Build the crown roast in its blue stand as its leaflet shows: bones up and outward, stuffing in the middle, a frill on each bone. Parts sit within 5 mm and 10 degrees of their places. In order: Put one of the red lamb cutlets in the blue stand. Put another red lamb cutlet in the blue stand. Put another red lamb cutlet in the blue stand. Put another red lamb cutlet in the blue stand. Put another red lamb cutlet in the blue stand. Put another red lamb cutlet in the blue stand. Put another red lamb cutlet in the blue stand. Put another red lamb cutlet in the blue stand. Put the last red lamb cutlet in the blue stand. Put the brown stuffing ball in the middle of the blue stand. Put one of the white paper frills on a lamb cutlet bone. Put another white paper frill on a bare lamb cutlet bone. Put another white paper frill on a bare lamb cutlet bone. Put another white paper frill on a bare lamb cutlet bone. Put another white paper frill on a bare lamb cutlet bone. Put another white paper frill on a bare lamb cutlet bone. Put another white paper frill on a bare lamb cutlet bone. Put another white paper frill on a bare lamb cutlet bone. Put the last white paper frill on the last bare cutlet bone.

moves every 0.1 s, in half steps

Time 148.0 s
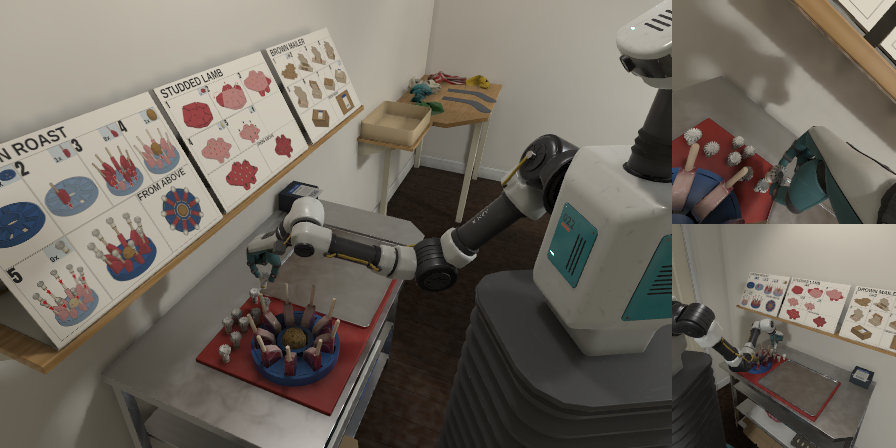C533 R464678467494600500406494533013t515524624i516562625m507544565r490540558l479539553e566657453

R610446467491486511500
R619458468491486511500m500501498r499501499l500501499
R626466468492486509500
R628476469495484508500
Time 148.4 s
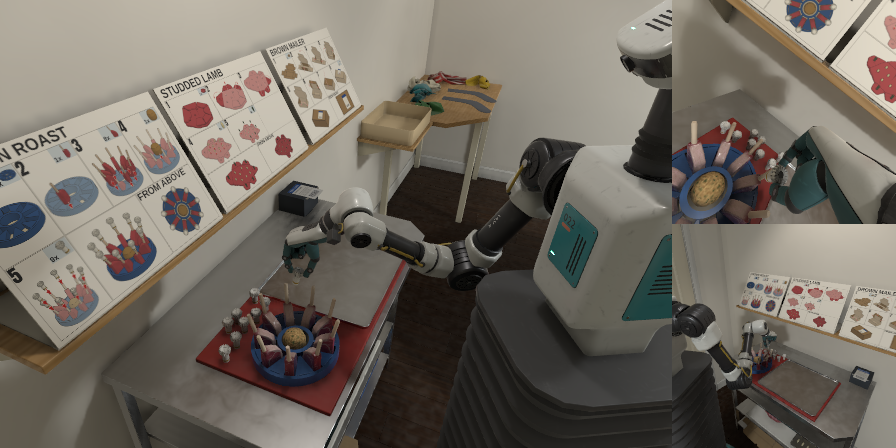C533 R484670461486599494404488526014t515524624i516562625m507545563r490541557l479541551e588664462

R622486470495486508500r500501499l500501499
R607500472496486507500
R569520475497490505500
R531532482r500502499
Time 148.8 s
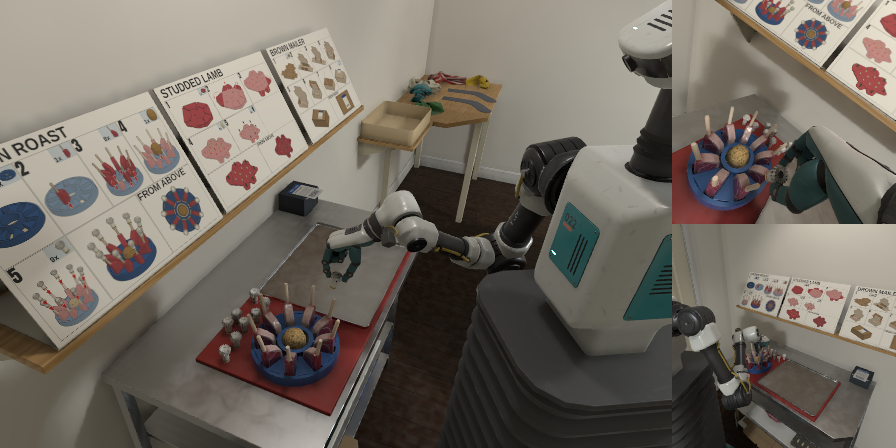C533 R508669455480598490403482516014t515524624i516562625m507545562r490542556l478542550e611662471

R508524488
hold
R497500498
hold
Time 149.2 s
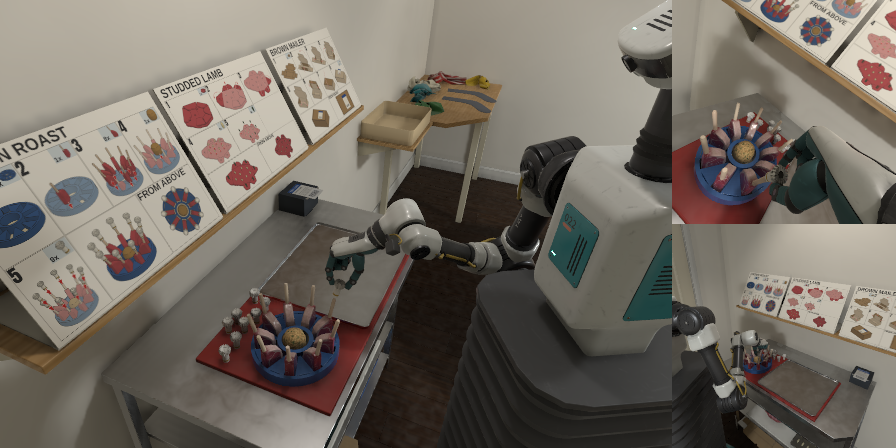C533 R509672454480598490403482516014t515524624i516562625m507545562r490543555l478542550e614663469

hold
hold
hold
R496498495
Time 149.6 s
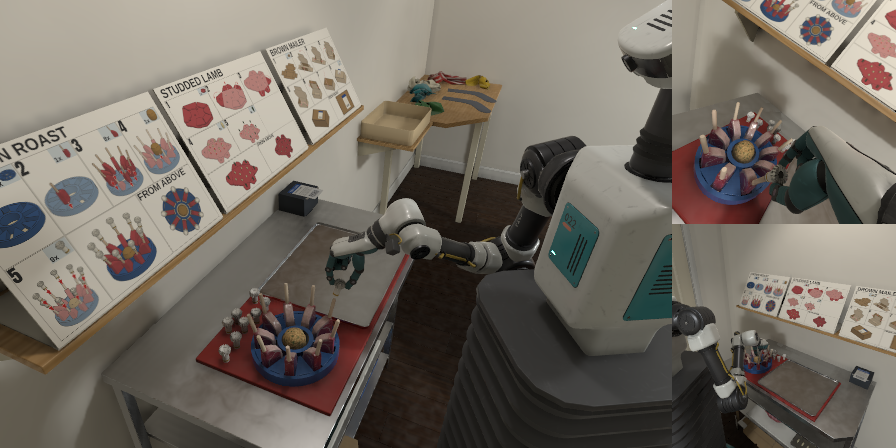C533 R509672454481598490403482516014t515524624i516562625m507545562r490543555l478542550e614663469

hold
hold
hold
R494502498498498489500
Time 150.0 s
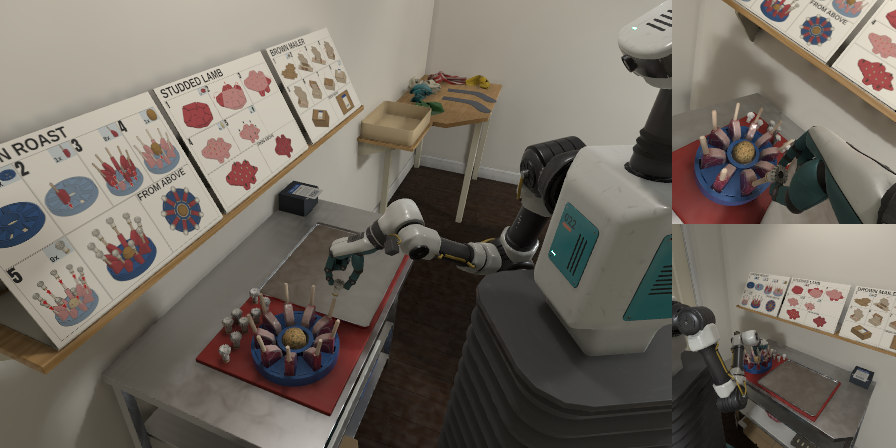C533 R508672454481598490403482516014t515524624i516562625m507545562r490543555l478542550e613663468

R489508498497496479500
R488514497
R492520495500500493500
R494524494
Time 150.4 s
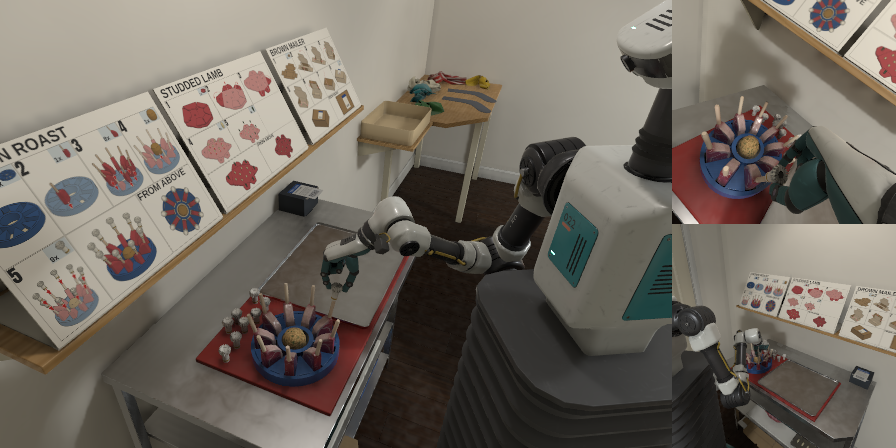C533 R507676454490599488401492515014t515524624i516562625m507545562r490543555l478542550e608664468

R496524495
R496520495
R498516496t502511498i501492498
R498508496
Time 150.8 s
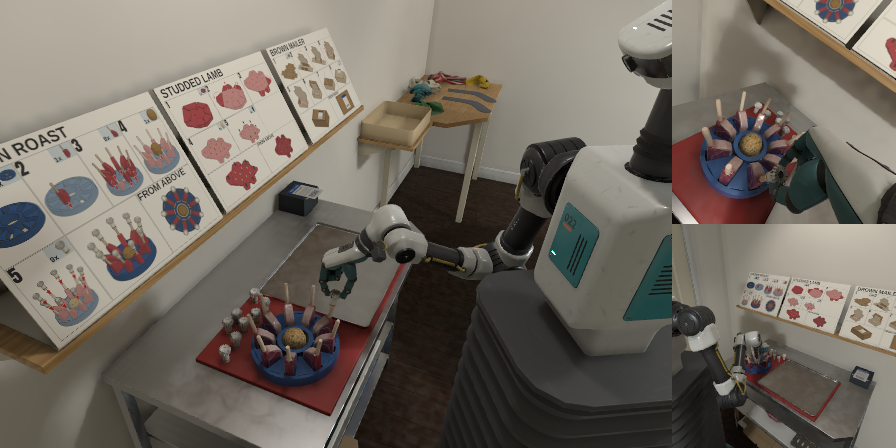C533 R506680453491599488401493515014t515524624i516562625m507545562r490543555l478542550e608665465

hold
hold
hold
Rt500505499i500495499
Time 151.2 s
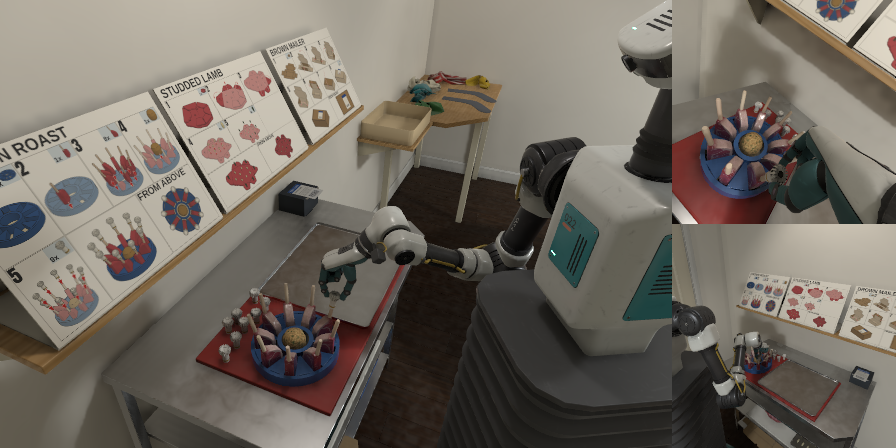C533 R506681453491599488401492515014t516525625i515562625m507545562r490543555l478542550e608665464

Rt499500500i500499500
Rt500498500i500502500
Rt500496500i500504500
Rt500491500i500512500m500500502r500499502l500499501
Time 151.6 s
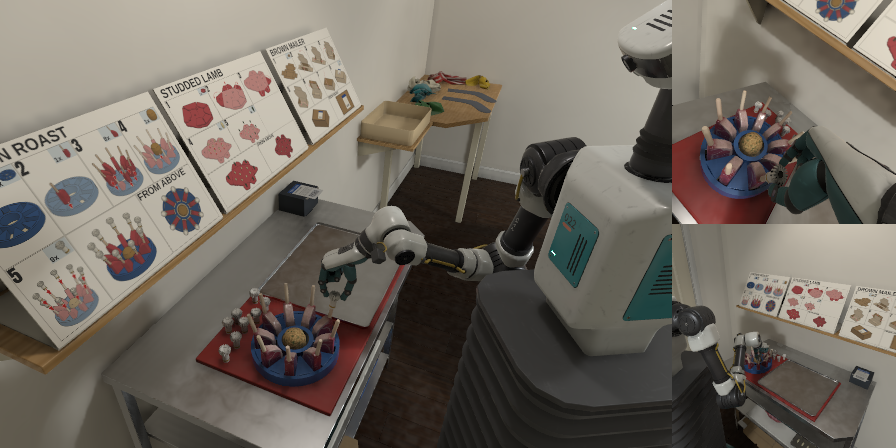C533 R506681453491599488401492515017t516522625i515565626m507545562r490543555l478542550e608665464

Rt500493500m500497504r500496504l500499503
Rt500498500m499499508r500499505l501498506
Ri500502500m499499507r500499503l500499504
Rt500502500m500500506r500500506
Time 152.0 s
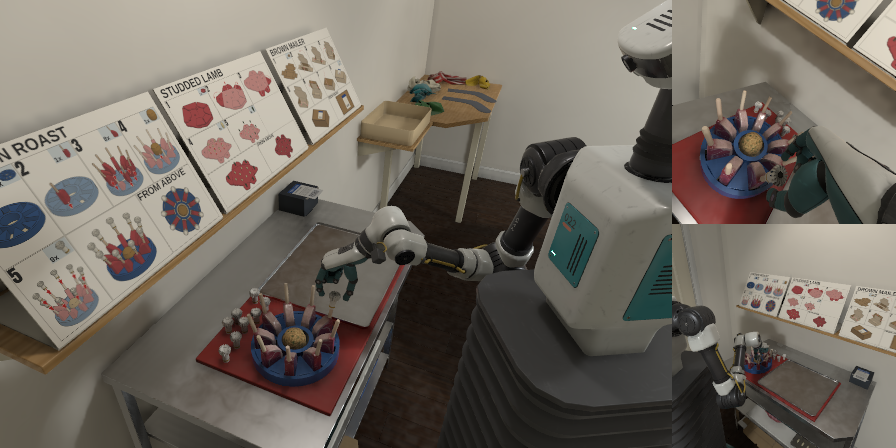C533 R506681453491599488401492515027t516517625i515575626m506543570r490541560l478540555e608665464

Rt499502500m500500504r500499505l500500502
hold
Rr500500502
R500484500l501500502
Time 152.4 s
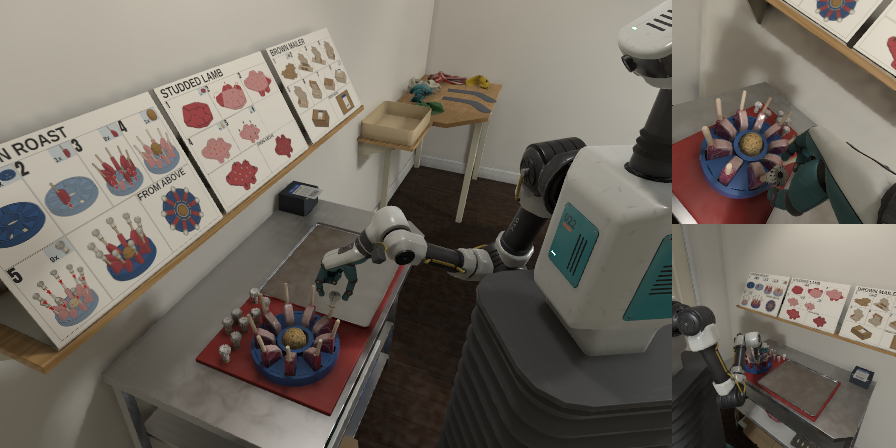C533 R506681453491599488401492515025t515519625i515575626m506543574r490540565l478540557e608665464

R499464504
R480460516506500499500
R446476532512500496500l500499501
R412500543516500494500
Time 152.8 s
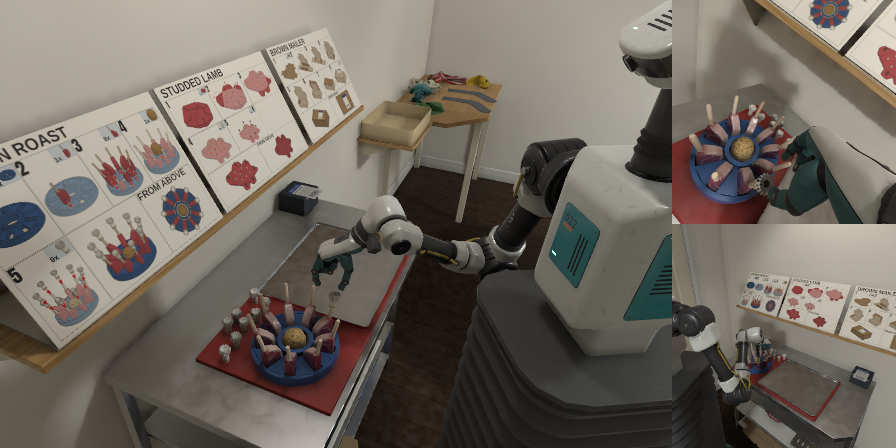C533 R502675457492599492401493515025t515519625i515575626m506543574r490540566l479539559e601663468

R395518548517502492500
R386530550519502493500
R386536550520502494500
R391540546520500494500
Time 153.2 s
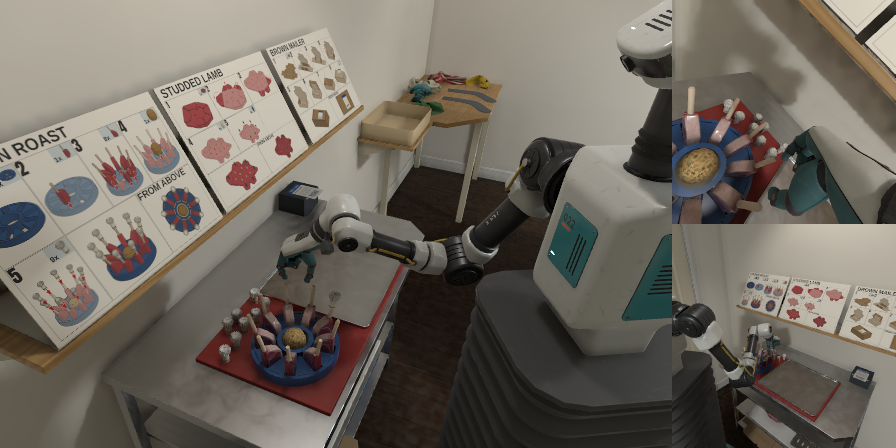C533 R479681469498600504401497515025t515519625i515575626m506543574r490540566l478539559e580661462

R398542543518500495500
R404544540517500497500
R418544535516500498500
R428544530516500498500
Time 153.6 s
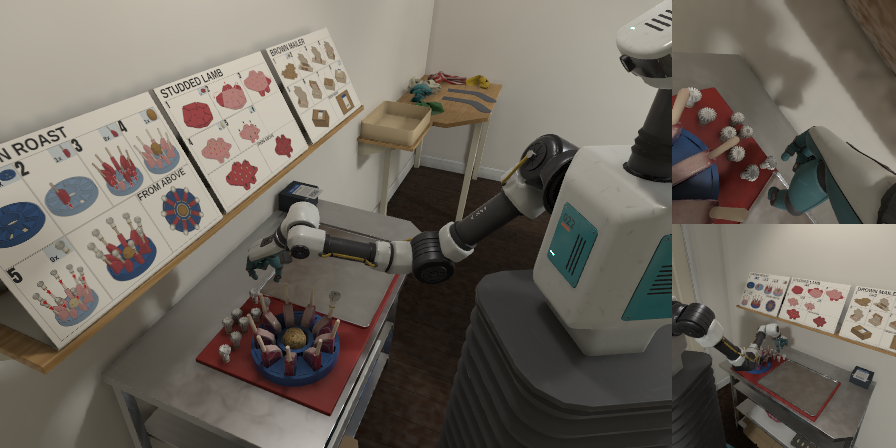C533 R460690478502599515401500515025t515519625i515575626m506543574r490540566l478539559e561653456

R444548523513500499500
R465554513
R485548505504498501500
R498524499
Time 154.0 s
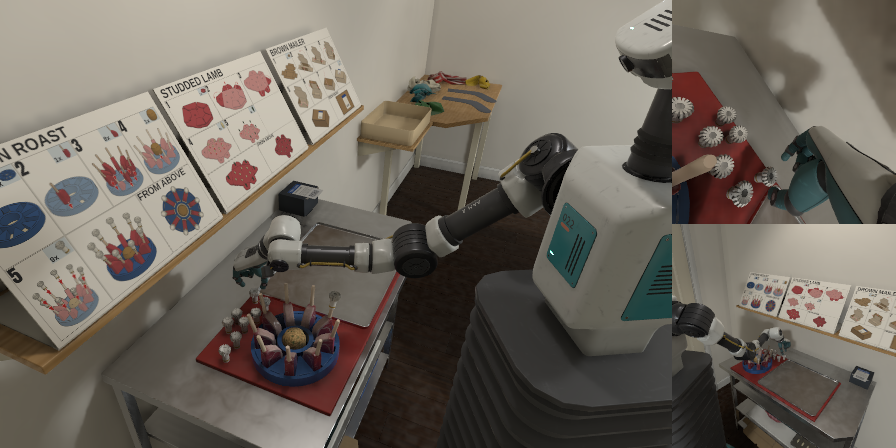C533 R451701482504598520401501515025t515519625i515575626m506543574r490540566l478539559e551646452

hold
hold
hold
hold
hold
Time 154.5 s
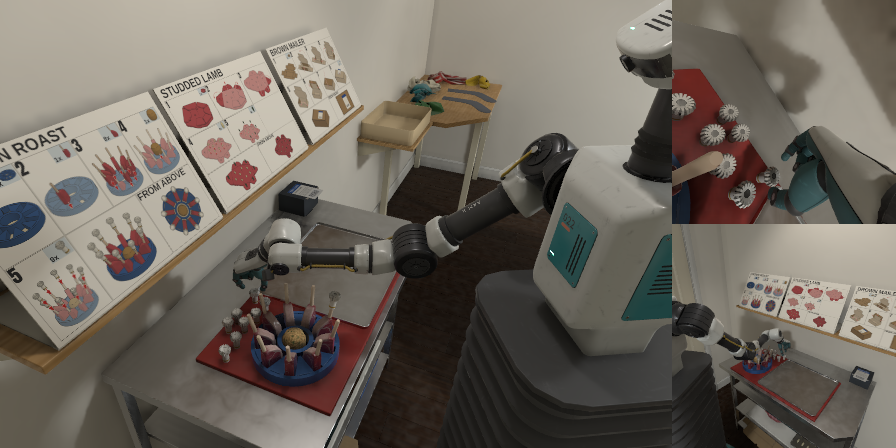C533 R451702482503598521401500514025t515519625i515575626m506543574r490540566l478539559e551647452

R503496499
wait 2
R504506501500502500500t500506500i500493500
R506518502
R507522500t500505500i500493500
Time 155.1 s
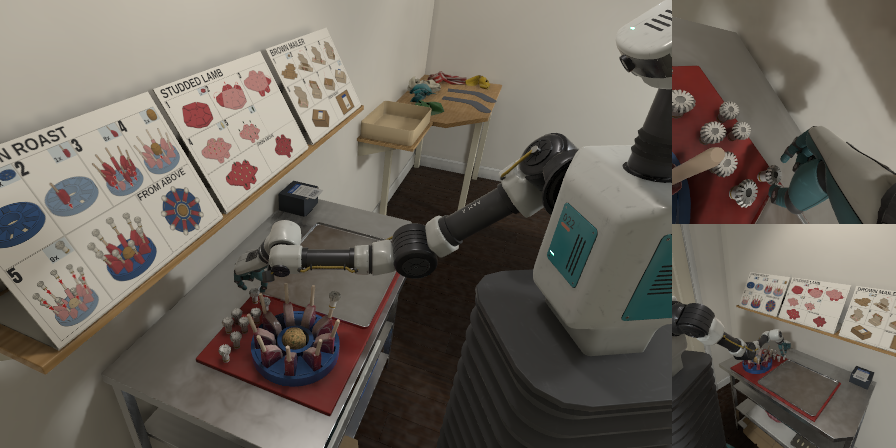C533 R451704483504598521401501515018t515523625i515570626m506543574r490540566l478539559e551647452

R503514499t500505500i500493500
R503506499t500505500i500493500
Rt500505500i500493500
Rt500503499i500495499
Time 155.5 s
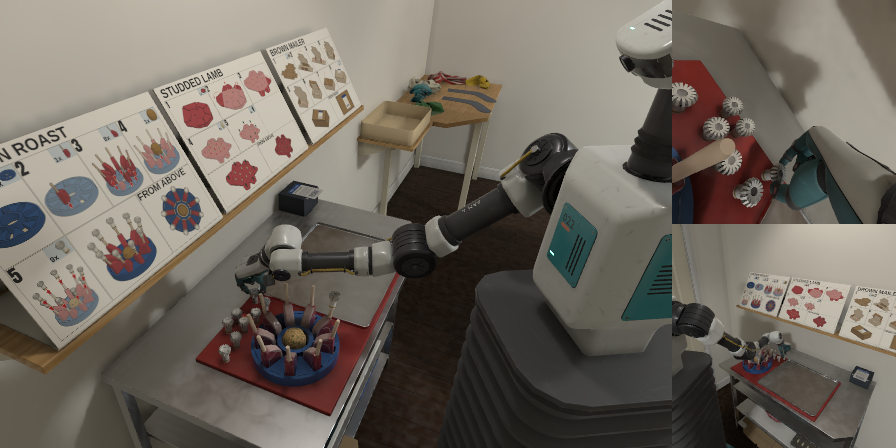C533 R452706483504598520401500515012t515526625i515565627m506543574r490540566l478539559e551646451

Rt501508498i501491497m500500499r500500498l501501499
Rt501511497i502489496m500500497r500500497l501500497
R504494498l501500497
R502476497m500500497r500500497l501500497
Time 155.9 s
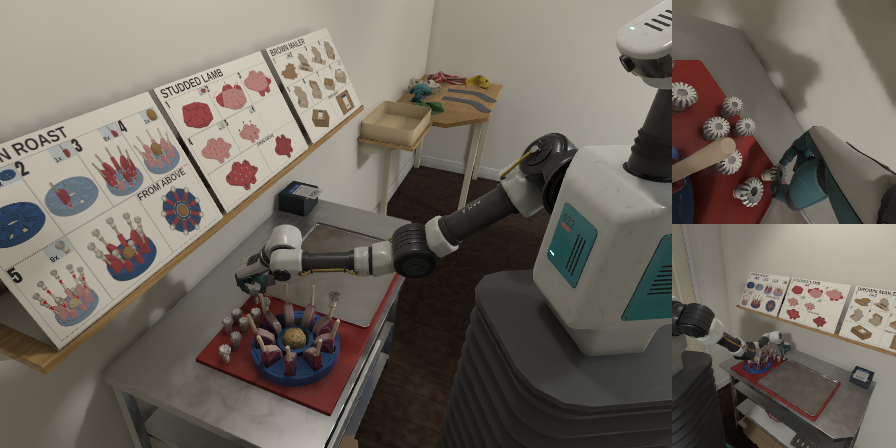C533 R452706483504598520401501515011t515527625i515564626m506543572r490540564l479539557e551647451

R502452497m500500497r500500497
R507426497m500500497r500500497l500500498
R520416494499500502500m500500497r500500497l500500498
R542418487493502503500
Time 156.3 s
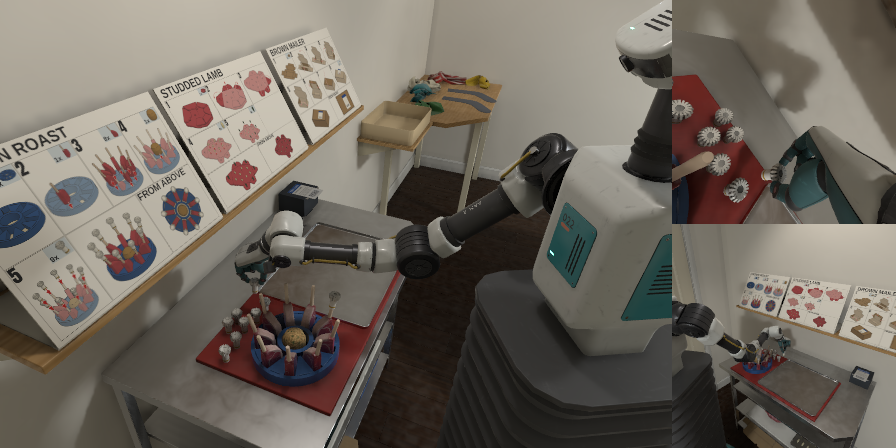C533 R453694482503598520401500515011t515527625i516564626m506543568r490540560l479539554e554649454

R565426480491502503500m500500497r500501497l500501498
R584432474488500504500
R596434470485500505500m500500497l500501498
R603438467482500505500m500501498r499501499l500501499
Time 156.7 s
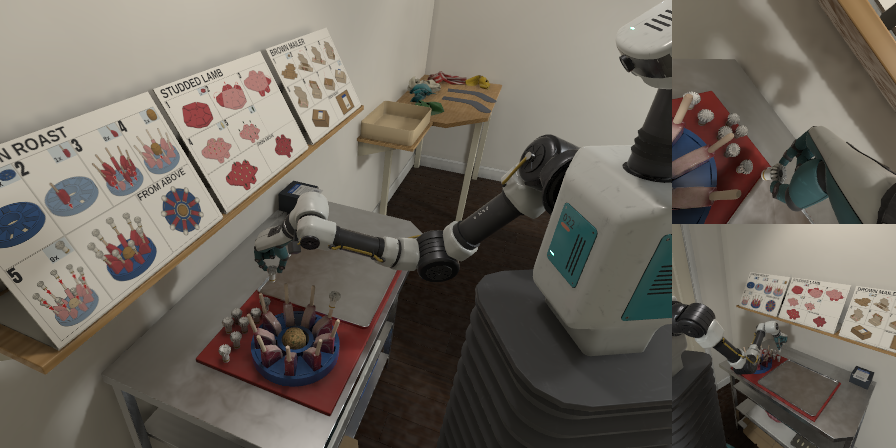C533 R468680477499599513401497516011t515527625i516564626m506543565r491541557l479540552e569657461

R606442466483500503500
R602448464486500503500
R595456464487498501500m500501499r500501499l500501499
R571480468490498501500
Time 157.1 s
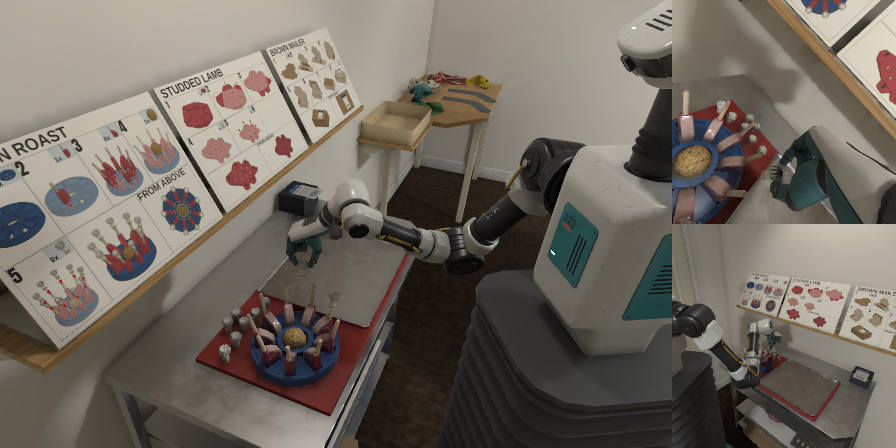C533 R486671471496600504401495516012t515527625i516564626m506544563r490542557l478541552e586659472

R542508475493500500500
R517520485
hold
R499500497
